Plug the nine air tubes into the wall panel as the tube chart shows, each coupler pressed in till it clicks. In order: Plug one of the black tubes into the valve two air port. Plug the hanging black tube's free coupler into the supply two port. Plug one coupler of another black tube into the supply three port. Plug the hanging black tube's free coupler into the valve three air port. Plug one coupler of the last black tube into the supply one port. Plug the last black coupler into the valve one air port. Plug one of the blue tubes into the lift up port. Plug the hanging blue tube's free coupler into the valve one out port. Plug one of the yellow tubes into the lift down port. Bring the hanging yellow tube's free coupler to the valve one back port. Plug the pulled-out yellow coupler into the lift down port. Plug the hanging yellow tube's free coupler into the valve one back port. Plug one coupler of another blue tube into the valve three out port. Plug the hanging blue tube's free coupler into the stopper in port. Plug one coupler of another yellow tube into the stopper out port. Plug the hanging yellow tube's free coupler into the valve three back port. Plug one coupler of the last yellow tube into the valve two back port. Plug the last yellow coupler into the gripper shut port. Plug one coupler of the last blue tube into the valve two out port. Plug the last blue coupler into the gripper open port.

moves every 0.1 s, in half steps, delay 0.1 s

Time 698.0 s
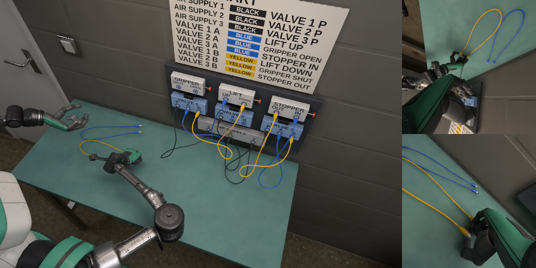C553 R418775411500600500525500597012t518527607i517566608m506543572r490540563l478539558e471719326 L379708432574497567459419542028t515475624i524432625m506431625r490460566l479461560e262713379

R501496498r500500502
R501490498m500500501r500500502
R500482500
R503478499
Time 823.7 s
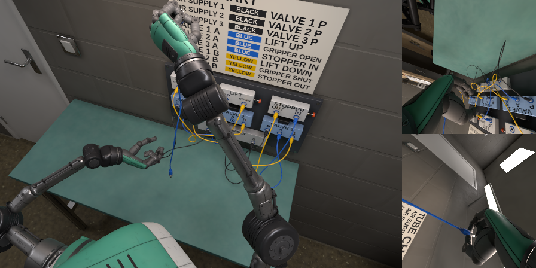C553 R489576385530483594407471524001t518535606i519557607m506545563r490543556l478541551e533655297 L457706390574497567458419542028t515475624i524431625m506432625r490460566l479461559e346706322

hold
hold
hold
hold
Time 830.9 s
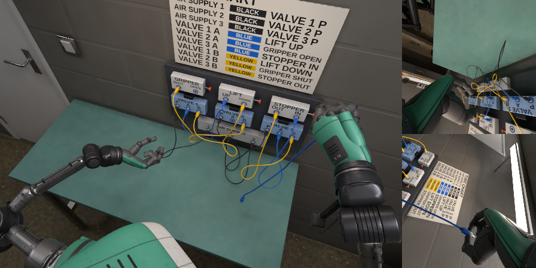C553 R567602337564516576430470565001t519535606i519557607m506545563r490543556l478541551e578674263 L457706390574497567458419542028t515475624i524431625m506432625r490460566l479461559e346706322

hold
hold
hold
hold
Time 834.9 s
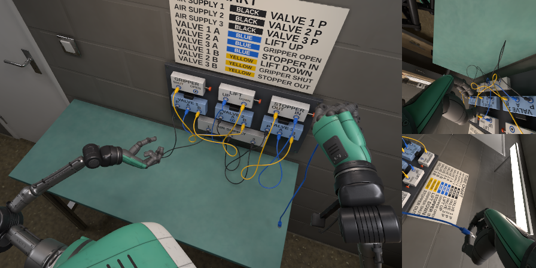C553 R567602337564516576430470565001t519535606i519557607m506545563r490543556l478541551e578674263 L457706390574497567458419542028t515475624i524431625m506432625r490460566l479461559e346706322

hold
hold
hold
hold
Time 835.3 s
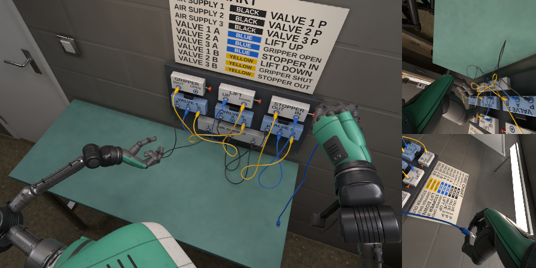C553 R567602337564516576430470565001t519535606i519557607m506545563r490543556l478541551e578674263 L457706390574497567458419542028t515475624i524431625m506432625r490460566l479461559e346706322

hold
hold
hold
hold
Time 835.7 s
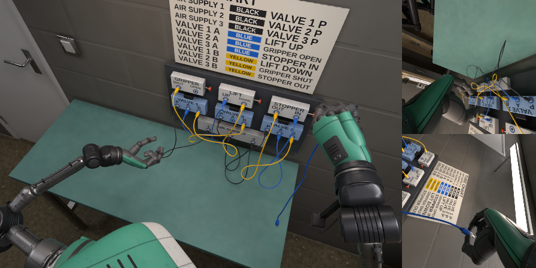C553 R567602337564516576430470565001t519535606i519557607m506545563r490543556l478541551e578674263 L457706390574497567458419542028t515475624i524431625m506432625r490460566l479461559e346706322

hold
R495524504
R489550510
R488560511
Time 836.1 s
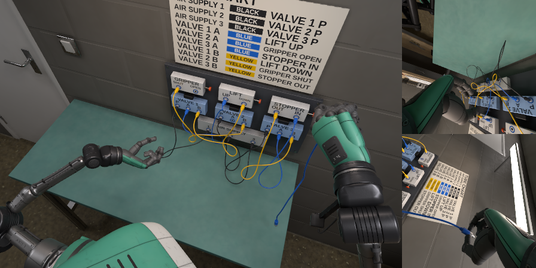C553 R567604337563516576430471565001t519535606i519557607m506545563r490543556l478541551e579676262 L457706390574497567458419542028t515475624i524431625m506432625r490460566l479461559e346706322

R489562510
R488574511
R485588516
R476594525496500502500e515540467
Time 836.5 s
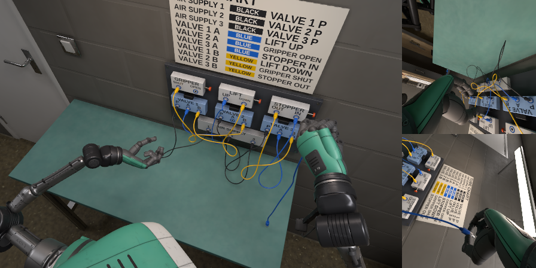C553 R564618340564516575430470565001t519535606i519557607m506545563r490543556l478541551e584685257 L457706390574497567458419542028t515475624i524431625m506432625r490460566l479461559e346706322

R466592537492500505500e508526484
R457578544485500509500e501506513
R455564547474500514500
R456554545467502517500
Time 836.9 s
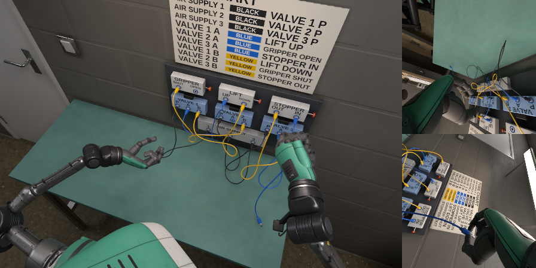C553 R557637347563522574431472567001t519535606i519557607m506545563r490543556l478541551e586691255 L457706390574497567458419542028t515475624i524431625m506432625r490460566l479461559e346706322

R460550543466502519500
R461546541466502519500
R461546541466502519500
R460546543467502517500
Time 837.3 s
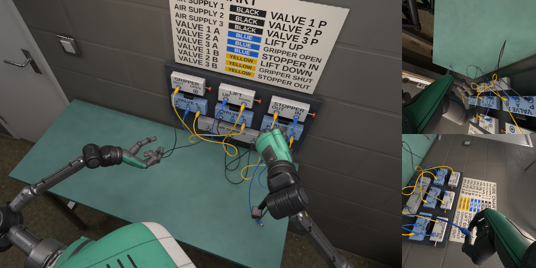C553 R548649357559547565435480574001t519535606i519557607m506545563r490543556l478541551e582686267 L457706390574497567458419542028t515475624i524431625m506432625r490460566l479461559e346706322

R462548544467502517500
R464550544467502517500
R468552539466502519500 L505500496
R478558531466502519500 L528502487
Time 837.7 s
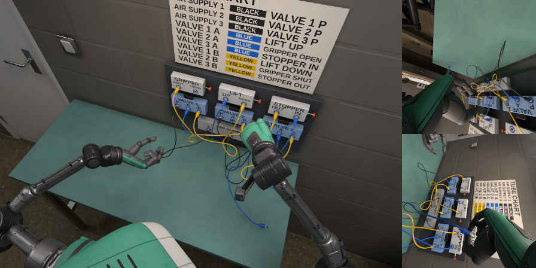C553 R540661366552569550438490578001t519535606i519557607m506545563r490543556l478541551e576682280 L457706390574497567458419542028t515475624i524431625m506432625r490460566l479461559e346706322

R486566522467502517500e488508526 L556506477
R494572517469502518500e491514521 L580510466e535502552
R496572517468502520500e492516523 L592510462
R496572517466502519500e492520523 L595508457
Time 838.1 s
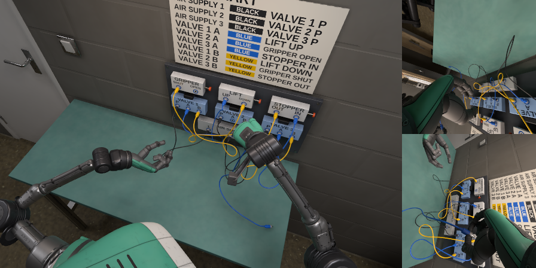C553 R536676371542585530440501580001t519535606i519557607m506545563r490543556l478541551e573683287 L467707386574497567458419542028t515475624i524431625m506432625r490460566l479461559e350707329

R494574517467502517500e490522527 L595512457499500502500
R494574517467502517500e491522525 L594510459
R494574517466502519500 L596512460
R495574518466502519500 L596510460
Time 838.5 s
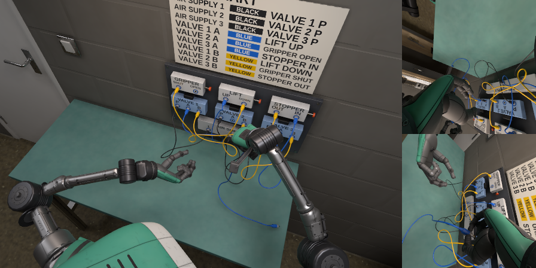C553 R534692373530595507440513579001t519535606i519557607m506545563r490543556l478541551e571688292 L488710377574497567459419542029t515475624i524431625m506432625r490460566l479461559e364708344

R495574518468502520500 L595510457e595498552
R495576516469502518500 L593512456e598498545
R495574516469502518500 L589510458
R496564514474502514500 L571512468
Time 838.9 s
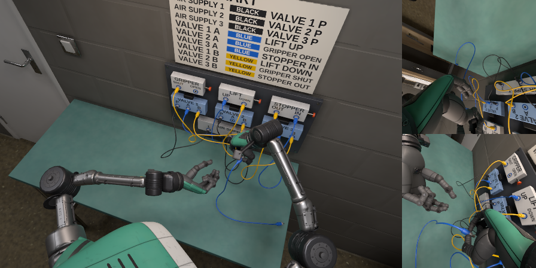C553 R532709377516597483439523576001t519535606i519557607m506545563r490543556l478541551e567693298 L508712368574497568459419542029t515475624i524431625m506432625r490460566l479461559e384708356

R497546512481502511500 L550508478
R497524505490500505500 L528504487
L514500493
L505500496
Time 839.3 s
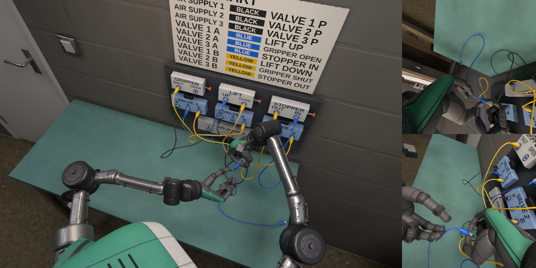C553 R531720378508595468437529572001t518535606i519557607m506545563r490543556l478541551e564698303 L520714363574497568459419542029t515475624i524431625m506432625r490460566l479461559e397709359

hold
hold
hold
hold
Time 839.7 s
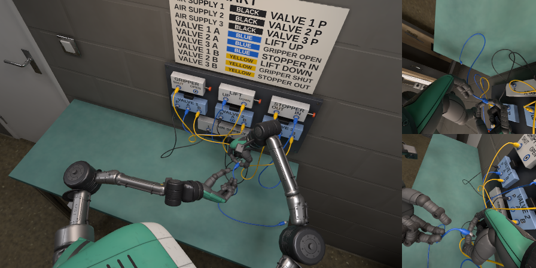C553 R531719378508595469437529572001t518535606i519557607m506545563r490543556l478541551e564698303 L521714362574497568459419542029t515475624i524431625m506432625r490460566l479461559e398709360

hold
hold
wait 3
Li500501500
hold
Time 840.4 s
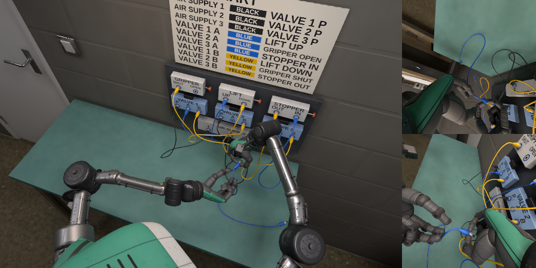C553 R531719378508595469437529572001t518535606i519557607m506545563r490543556l478541551e564698303 L521714362574497568459419542029t515475624i524431625m506432625r490460566l479461559e398709360

hold
hold
L519498515501492498500
L538498530503486495500i500499500
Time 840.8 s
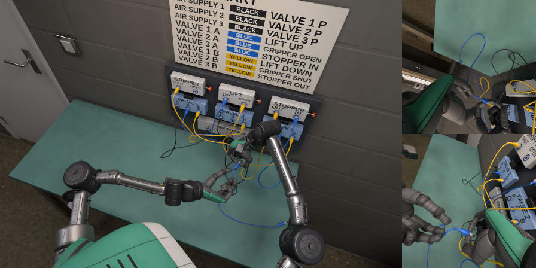C553 R531719378508595469437529572001t518535606i519557607m506545563r490543556l478541551e564698303 L521714363573497568458419542028t515475624i524432625m506432625r490460566l479461559e398709360

L537502534
L522506531
L506508528
L496510524
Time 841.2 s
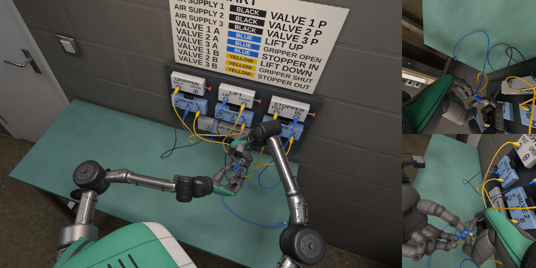C553 R532719378508595469437529572001t518535606i519557607m506545563r490543556l478541551e564698303 L527715370569495572455419538029t515475624i524431625m506432625r490460566l479461559e405710360

L494510517
L493508510i500501500
hold
hold
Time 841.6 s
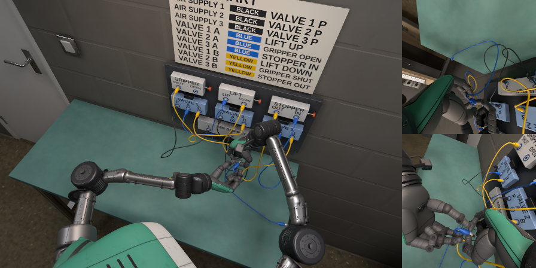C553 R531719378508595469437529572001t518535606i519557607m506545563r490543556l478541551e564698303 L526717373569495572455420538029t515475624i524431625m506432625r490460566l479461559e403712360

hold
Li500502500
Lt500499500m500502500
Lt500495500i500505500m500505500
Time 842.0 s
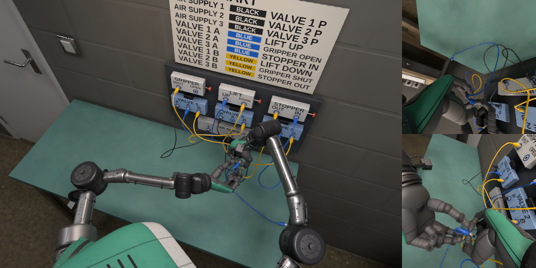C553 R531719378508595469437529572001t518535606i519557607m506545563r490543556l478541551e564698303 L526717373569495572455419538028t515475624i524431625m506432625r490460566l479461559e403712360

Li500505500m500505500
Lt500496500i500506500m500505500
Lt500496500i500506500m500505500
Lt500496500i500506500m500505500
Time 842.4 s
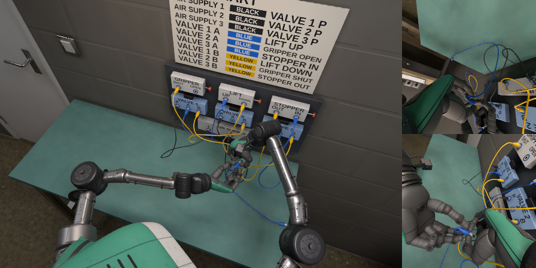C553 R531719378508595469437529572001t518535606i519557607m506545563r490543556l478541551e564698303 L526717373569495572455419538018t515470624i524436626m506438625r490460566l479461559e403712360

Lt500496500i500507500m500505500
Lt500496500i500507499m500505500
Lt500496500i499508499m500505500
Lt500501500i499508499m500506500
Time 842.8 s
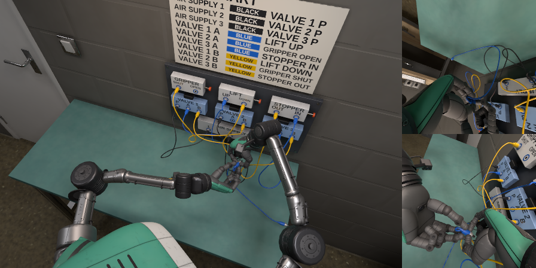C553 R531719378508595469437529572001t518535606i519557607m506545563r490543556l478541551e564698303 L526717373569495572455419538009t515467625i525442626m506444626r490460566l479461559e403712360

Lt500496499i499504499m500502499
Lt501488497i498507497m500505497r500500499l500500499
Lt502481494i497509496m499507496r500500497l500500497
Lt501484496i498509497m499507497l501500497
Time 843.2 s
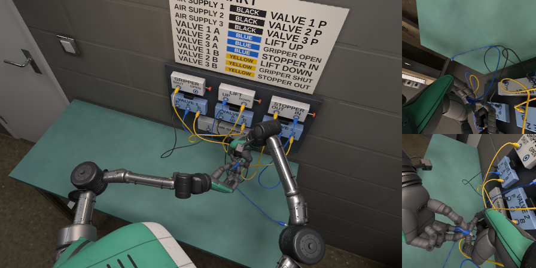C553 R531719378508595469437529572001t518535606i519557607m506545563r490543556l478541551e564698303 L526717373569495572455419538007t515467625i525444626m506446626r490460566l479461559e403712360

Lr500500497
Lt502486496r500500497l501499498
Lt502485495i498509497m500508496l500500498
Lm500509496r500500497l500500498
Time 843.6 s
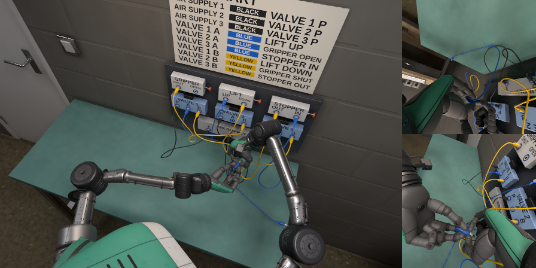C553 R531719378508595469437529572001t518535606i519557607m506545563r490543556l478541551e564698303 L526717373569495572455419538004t514464625i524446626m506445626r490460561l479460555e403712360

Lr500500497l500500498
Lt501486495m500508496l500499498
Lr500499497l500499498
hold
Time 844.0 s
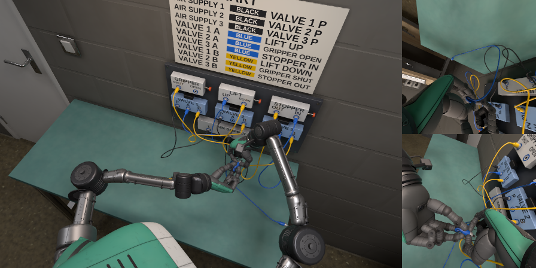C553 R531719378508595469437529572001t518535606i519557607m506545563r490543556l478541551e564698303 L526717373569495572455419538003t515464625i525447626m507445626r490460558l479460553e403712360

hold
Lr499499499l500499499
Lt501491497i498503498m499505497r499499501l500500501
Lt500501499i500495500m500496499r500500504l501502502
Lt500509500i500489501m500488500r500501508l500501505
Lt500511500i500488500m500488499r500501505l500501504
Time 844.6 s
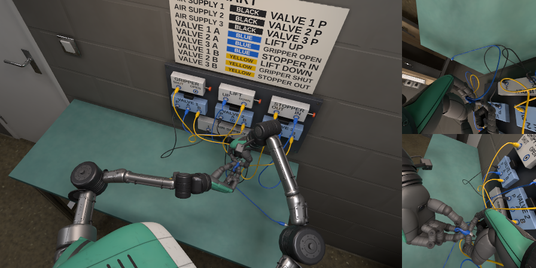C553 R531719378508595469437529572001t518535606i519557607m506545563r490543556l478541551e564698303 L526717373569495572455419538007t515465624i525443626m507443625r490459559l479460553e403712360

Lt500510500i498488499m500490500
Rt500509495 Lt500504500m500496500r500500502l500500502
Li499498500
Lr500500502l501500502
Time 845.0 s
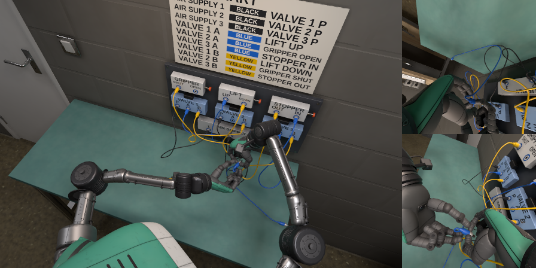C553 R531719378508595469437529572001t518536606i519557607m506545563r490543556l478541551e564698303 L526717373569495572455419538030t515476624i523430625m507431625r490459564l478461557e403712360

hold
L498500496
L492500490l500500501
L485500483
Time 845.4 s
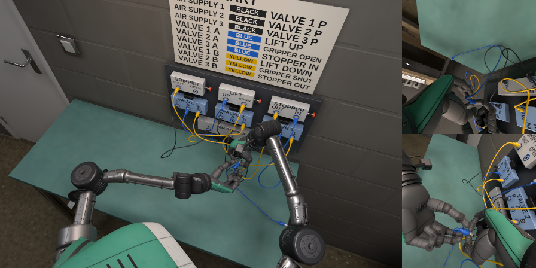C553 R531719378508595469437529572001t518536606i519557607m506545563r490543556l478541551e564698303 L526717372569495572455419538029t515475624i523431625m507431625r490459566l479461559e403712360

L475498469
L468496458
L468494450
L469492449
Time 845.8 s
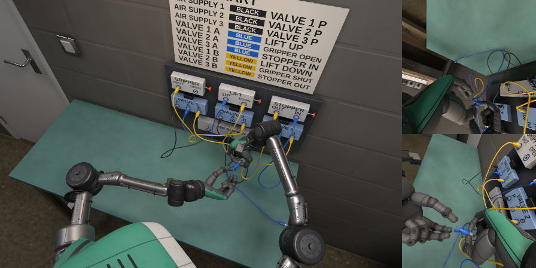C553 R531719378508595469437529572001t518536606i519557607m506545563r490543556l478541551e564698303 L520716365569495572455419538029t515475624i523431625m507431625r490459566l479461559e399712360

L477494459
L486496474
L493496486
hold
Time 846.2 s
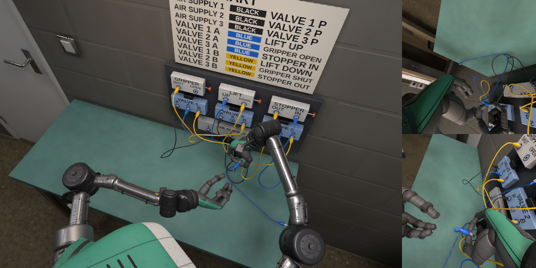C553 R531719378508595469437529572001t518536606i519557607m506545563r490543556l478541551e564698303 L516715358569495572455419538029t515475624i523431625m507431625r490459566l479461559e397712359

L499498497
hold
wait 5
L496516514494502498500
L493532529486504496500
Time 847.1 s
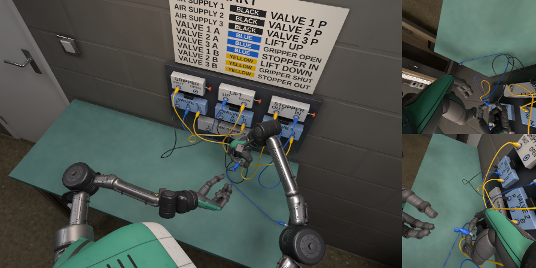C553 R531719378508595469437529572001t518536606i519557607m506545563r490543556l478541551e564698303 L515715357569495572455419538029t515475624i523431625m507431625r490459566l479461559e397711359

L490544541480506494500
L491550547478508493500
L496552550477508492500
L505546551478508493500
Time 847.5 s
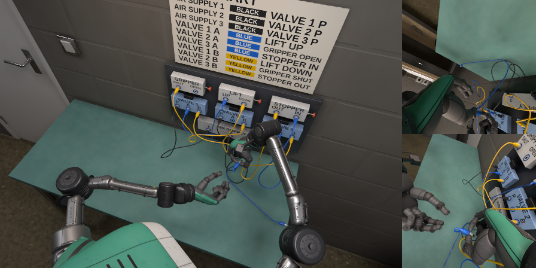C553 R531719378508595469437529572001t518536606i519557607m506545563r490543556l478541551e564698303 L514724365572501569453427550029t515475624i523431625m507431625r490459566l479461559e389717357

L524530551483504494500
L539516550486502493500e529500510
L540508538489500495500
L529502526495500497500
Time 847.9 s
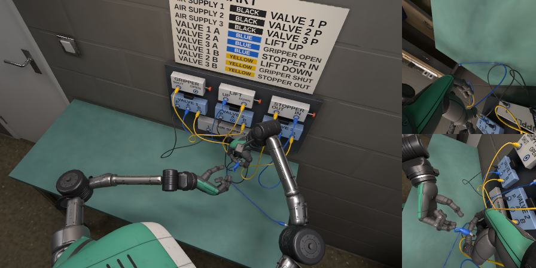C553 R531719378508595469437529572001t518536606i519557607m506545563r490543556l478541551e564698303 L519731376575507566452437561029t515475624i523431625m507431625r490459566l479461559e390719357

L517500514498500499500
L507498507498500499500
hold
hold
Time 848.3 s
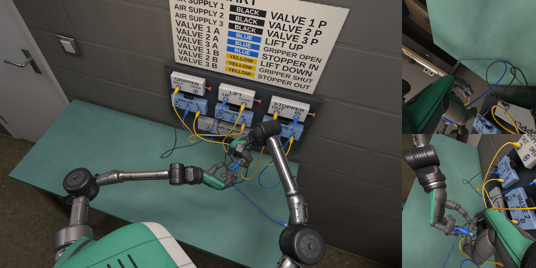C553 R531719378508595469437529572001t518536606i519557607m506545563r490543556l478541551e564698303 L523732380575508566451440563029t515475624i523431625m507431625r490459566l479461559e394719358

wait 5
L502498501t500495500i501505500m500505500
Rt501508496i501491495 L501498503
L499498504t500495500i500505500m500505500
Lt500496500i500505500m500505500
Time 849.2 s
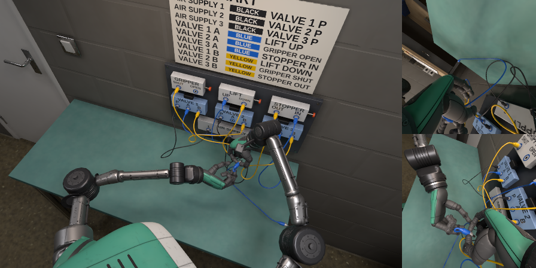C553 R531719378508595469437529572001t518536606i519557607m506545563r490543556l478541551e564698303 L523732381575508566451440563021t515471624i524436625m507435625r490459566l479461559e394719358

L500498500t500496500i500505500m500505500
Lt500496500i500505500m500506500
Lt500496500i500506500m500506500
L500498500t500496500i500506500m500506500
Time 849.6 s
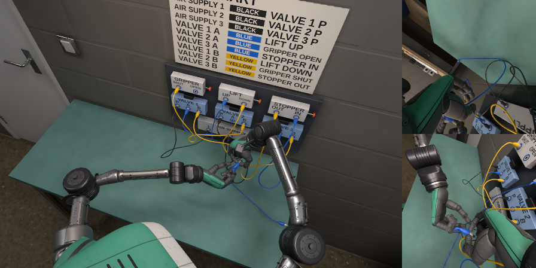C553 R531719378508595469437529572001t518536606i519557607m506545563r490543556l478541551e564698303 L523731381575508566451440563010t515467624i524441626m507442626r490459566l479461559e394719358

Lt500496500i500506500m500506500
Lt500496500i500505500m500505500
Lt500496500
Lt500495500
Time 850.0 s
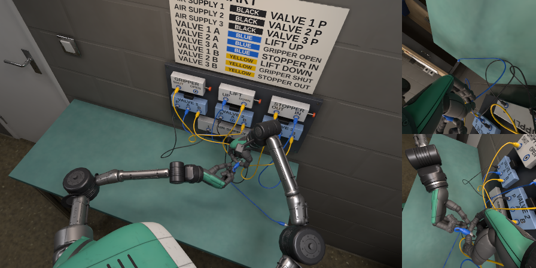C553 R531719378508595469437529572001t518536606i519557607m506545563r490543556l478541551e564698303 L523731381575508566451440563000t515462624i524448626m507449626r490459566l479461559e394718358

Lt500498500i499502499m500501499
Lt500496499i499503499m499503499r500500499l500500499
Lm499502499r500500498l500500498
Lr500500497l500500497
Lr500500497
hold
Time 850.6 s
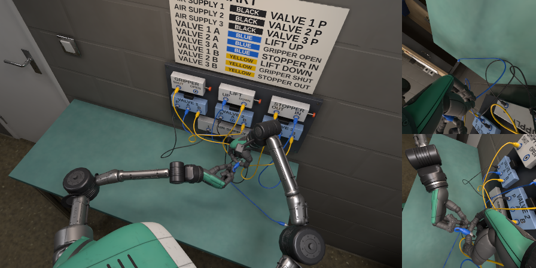C553 R531719378508595469437529572001t518536606i519557607m506545563r490543556l478541551e564698303 L523731381575508566451440563000t515459624i524450626m506450625r490459564l478461558e394718358

Ll501499499
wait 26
Lt500500499i500497500m500498499l500500501
Lt500507500i501491501m501491500r500500502l500500502
Lt500511500i500492499m500488500
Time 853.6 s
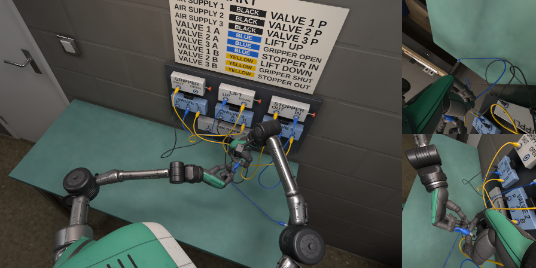C553 R531719378508595469437529572001t518536606i519557607m506545563r490543556l478541551e564698303 L523731381575508566451440563000t515460624i524449626m506449625r490459562l479460556e394718358

Li500487501m500489501r500500502l500500502
Li500492500r500500502
Lm500497500r500500502l500501501
hold
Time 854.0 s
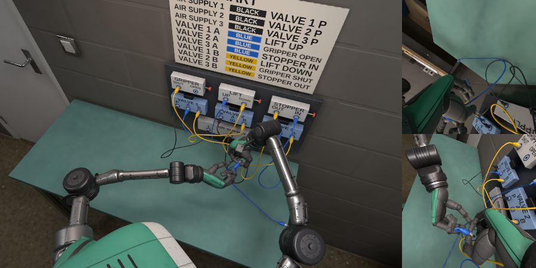C553 R531719378508595469437529572001t518536606i519557607m506545563r490543556l478541551e564698303 L523731381575508566451440563019t515470624i524436626m506436626r490459565l478460559e394718358

Ll500501501
L503500502
L507500504
L509500508
L511500509
